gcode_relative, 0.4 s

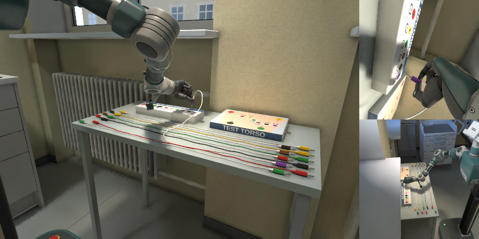R 593 -359 97, 45 -79 -42, 87 49 1, 0, tips 18 36 106, 18 57 108, 6 45 63, -10 43 55, -22 43 50. Base. Camera -287 -780 338, 82 47 -32, 49 -87 1

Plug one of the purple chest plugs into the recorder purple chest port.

G91 G1 X6.0 Y-10.1 Z-5.7 A-1.9 B-0.5 C0.9 S0.0
M100 (thumb) -1.7 -9.5 6.5
M100 (index) -2.6 8.9 7.4
